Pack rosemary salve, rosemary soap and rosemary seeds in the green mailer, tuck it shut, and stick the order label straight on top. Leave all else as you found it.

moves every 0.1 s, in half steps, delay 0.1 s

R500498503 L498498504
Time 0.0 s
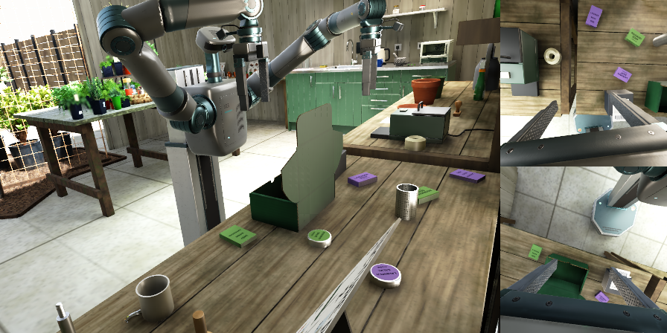C520 R499545493500600500543500590128e417487472 L598551547500600500457500410128e567498626

hold
Re505496496 L500500503e503500498
R498500504e504490495 Le506494498
Re504486492 Le508490501
Re504482489 L498500504e510484503
Re506476488 Le512480503
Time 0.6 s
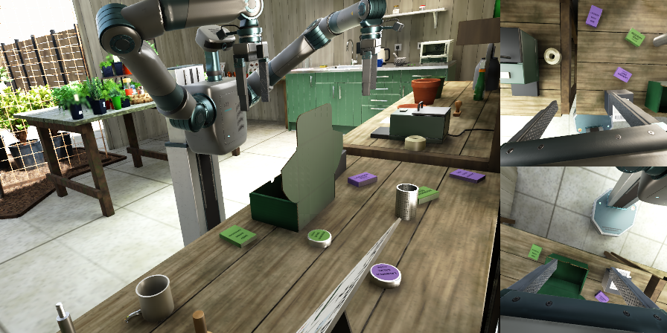C520 R499545493500600500543500590128e417485471 L598551547500600500457500410128e568497626

Re506472488 Le514476505
Re507468485 Le516474505
Re508468484 Le515472504
Re508466484 Le515472504
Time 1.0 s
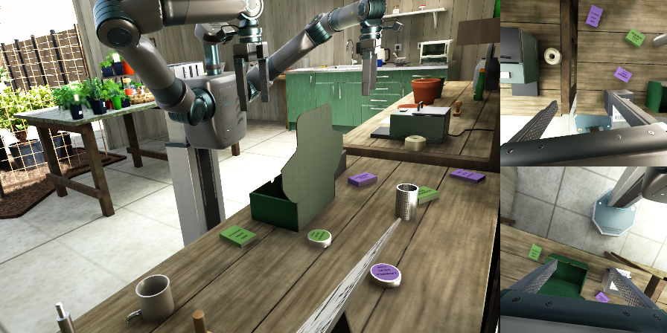C520 R499545493500600500543500590128e417481469 L598551547500600500457500410128e570492628

Re509466486 Le514472502
Re509466486 Le514472502
Re509466486 Le516472501
Re511466484 Le516472501
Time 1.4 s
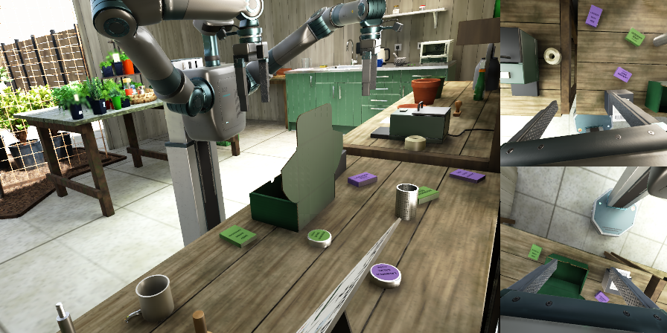C520 R499545493500600500543500590128e418475467 L598551547500600500457500410128e572486629

R500496503e510468487 L500498503e513476500
Re510472490 Le512480499
Re508476491 Le508484497
Re508482494 Le508488497
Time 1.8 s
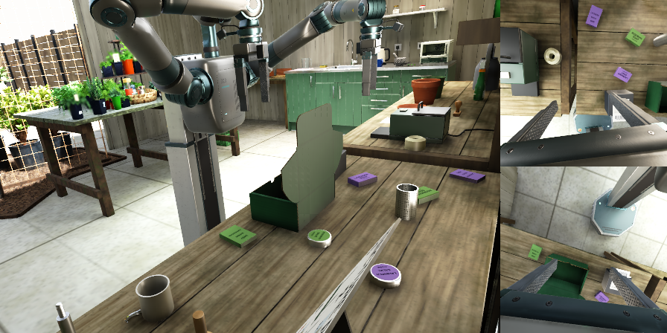C520 R499545493500600500543500590128e419469465 L598551547500600500457500410128e574481629

L498496504
L498496504
hold
hold
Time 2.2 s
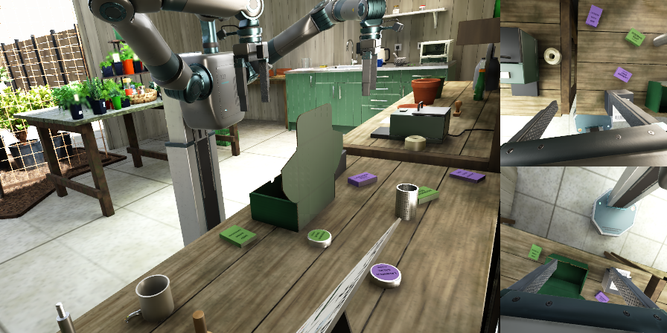C520 R499545493500600500543500590128e420467464 L598551547500600500457500410128e575479630

B501498499
B506491494
B513479487
B519466480
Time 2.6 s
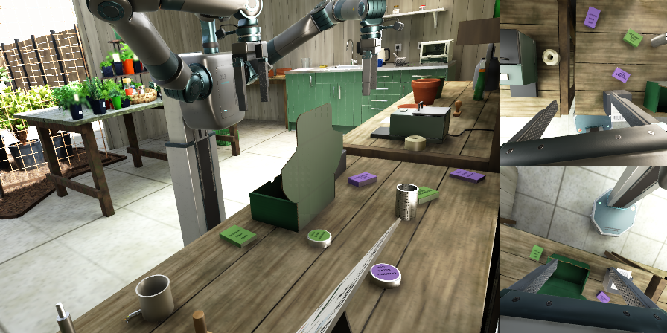C520 R498544491500600500544500590128e419467462 L597550544500600499456499410128e575479627

B525457474
R494502489 B528451470
B529448469
B528449470
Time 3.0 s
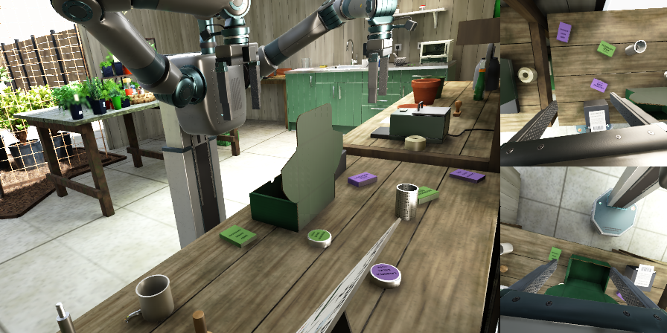C520 R489545463500600500551500586128e409467445 L593551507500600500449500414128e577480597

B526455472
B522463476
B516473483
B509485491
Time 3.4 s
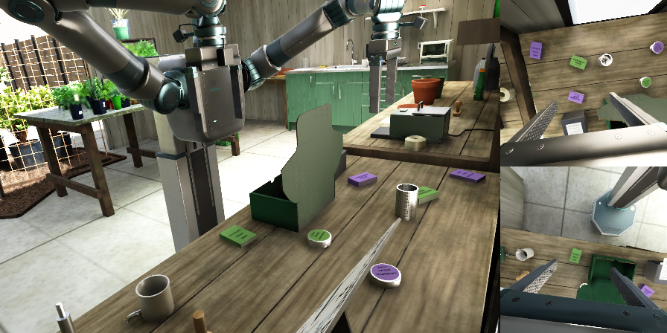C520 R478545438500600501558499582128e396467426 L585551475500600501442501419128e577479563

hold
hold
hold
hold
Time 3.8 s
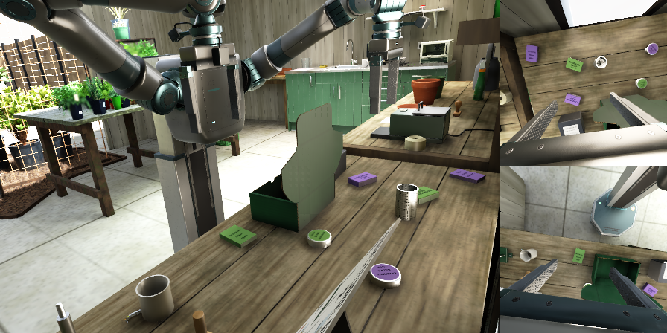C520 R477544437500600500558500581128e394466422 L585550473500600500441500419128e577479557

hold
hold
hold
hold
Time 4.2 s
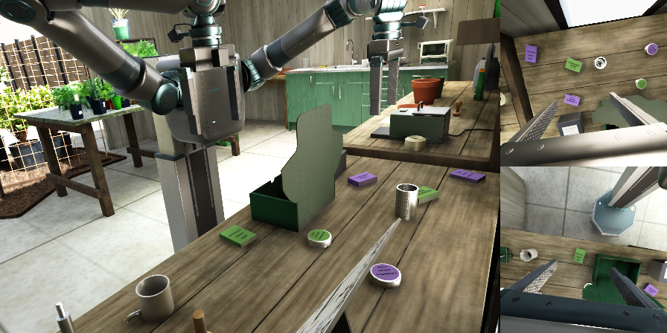C520 R477545436500600501559500581128e394467422 L584551471500600500441500419128e577479556

hold
hold
hold
hold
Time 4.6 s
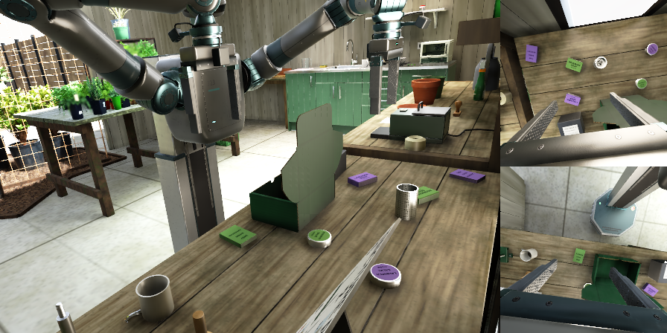C520 R477545436500600500559500581128e394467422 L584551472500600500441500419128e577479557

hold
R500496503500502500500
R497496500500506500500
R494494495499510498500
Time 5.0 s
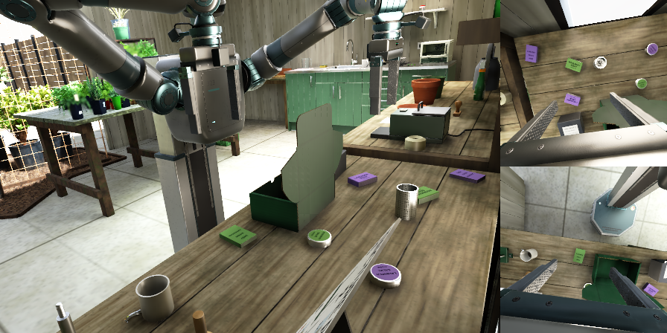C520 R477545436500600500559500581128e394467422 L584551471500600500441500419128e577479557

R490494487500514497500
R487494482500520497500
R485494479500524497500
R482492476500530497500e474508505
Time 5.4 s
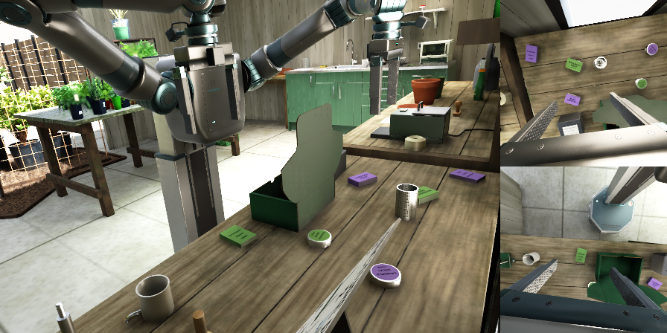C520 R476544433501600501566498575128e391468422 L584551471500600500441500419128e577479557

R480490473501534494500e469512505
R477492469504538495500e465514506
R475492466504542495500
R470494463504546495500
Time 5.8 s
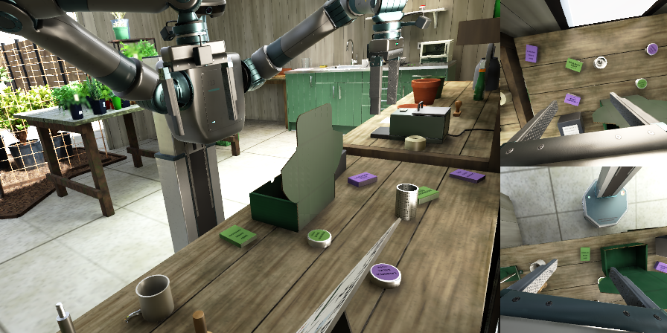C520 R472543428505600502580495559128e385471423 L584551472500600500441500419128e577479557

R469496461505550494500
R466498461506552495500e455530503
R465500459508556494500e455532503
R463504457511558494500e455536503
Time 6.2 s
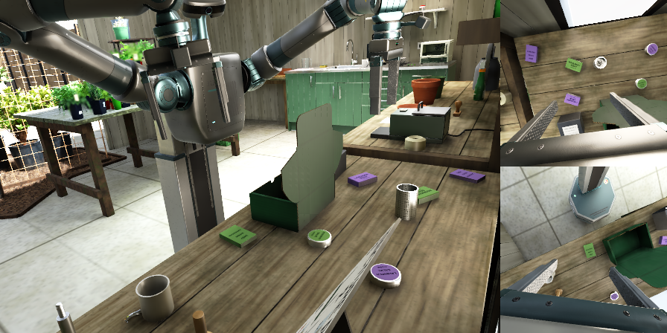C520 R467543421509600504594490532128e377476423 L584551471500600500441500419128e577479557

R462508459512560493500
R462512459514562495500
R463516460516562495500
R465522463518564497500
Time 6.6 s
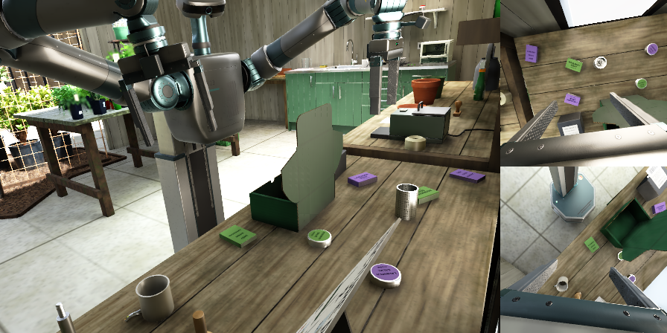C520 R460545412516598508598485490128e366487423 L584551471500600500441500419128e577479557

R469526465520564497500e468560494
R472532469522564499500e473566490
R475536469524564499500e478574487
R480540473526564501500e482576486
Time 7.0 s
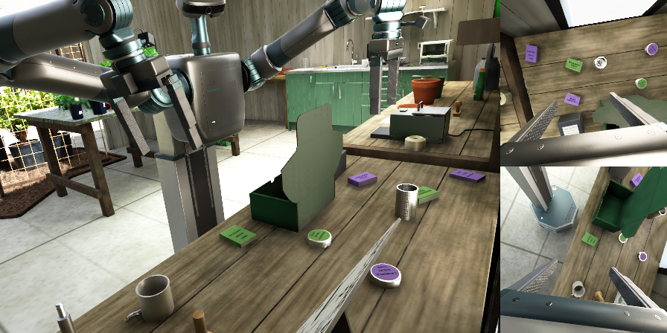C520 R455550406521597513589486456128e361496423 L584551471500600500441500419128e577479557

R487544475530562503500e494572482
R495546479529560506500e503572478
R501548484530558507500e507580475
R508550487530556510500e513582473
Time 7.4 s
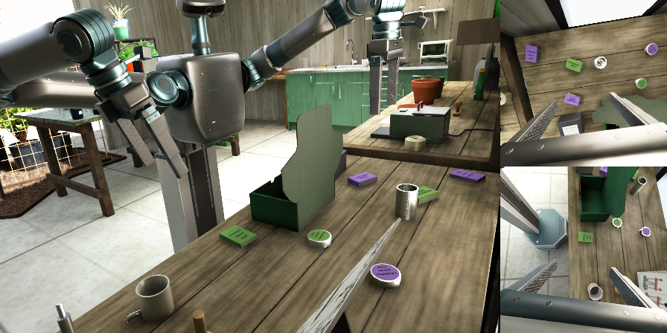C520 R453559401527594522562501422128e358511420 L584551471500600500441500419128e577479557

R516550491531554512500e525576469
R522550493531552515500e532574466
R529548496529550516500e538570464
R536546498529548519500e547568466
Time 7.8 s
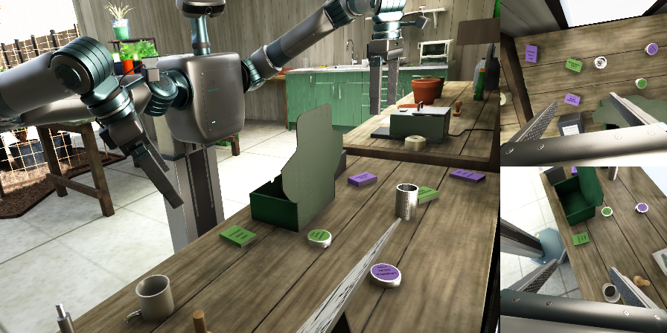C520 R456567399528591530537519409128e361520416 L584551471500600500441500419128e577479557

R540542500527546520500e551560465
R545538504525544524500e558550464 Le499500496
R550534503523544525500e561542465
R552530504520542527500e570534463
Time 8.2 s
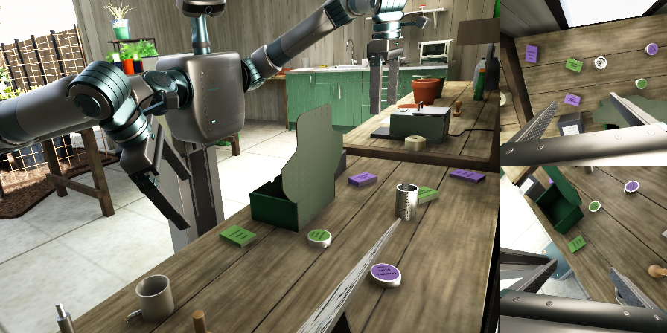C520 R463574398527589538509536407128e369530411 L584551471500600500441500419128e577479557

R555526504520542530500e573526464
R552520504514538529500e571514468
R551514505511536532500e570506470
R548508504508534531500e576502471
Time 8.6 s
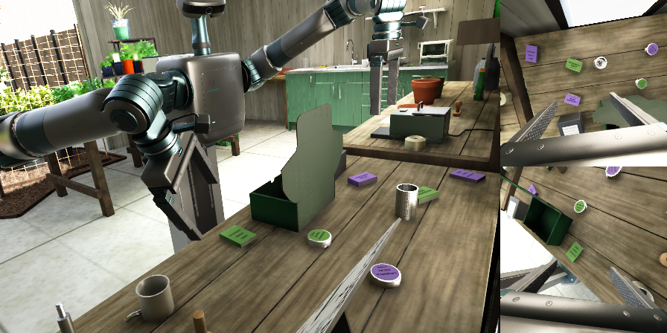C520 R472579399521588542479546414128e380535405 L584551471500600500441500419128e577479557

R547504503505534531500e571494475
R543502501503534530500e572490477
R542498499500532530500e569480479
R539494499497532530500e566476481
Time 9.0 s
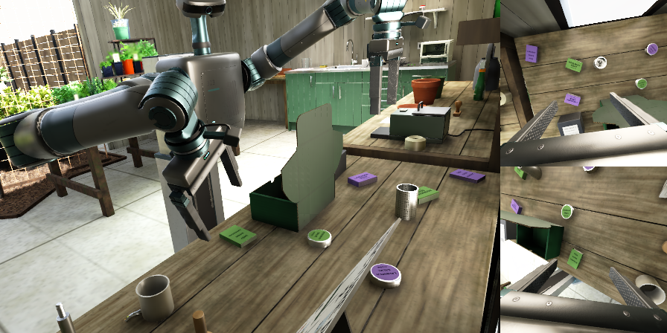C520 R480580399513590542453543423128e392534401 L584551471500600500441500419128e577479557

R535488497496530528500e563472484
R531486495493530528500e560470488 Le498502494
R528484494492528526500e556466491
R527482493491528524500e554468492
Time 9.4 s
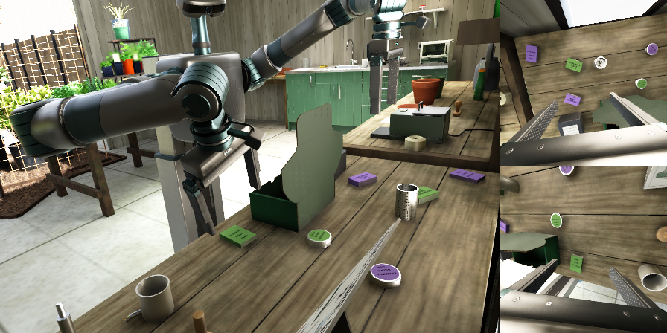C520 R487579397503593538431529434128e405528398 L584551471500600500441500419128e577479557

R523480491489526523500e546468496
R518480491488526521500e545464497
R516480491489524518500e539464499
R513478490487522517500e539468499
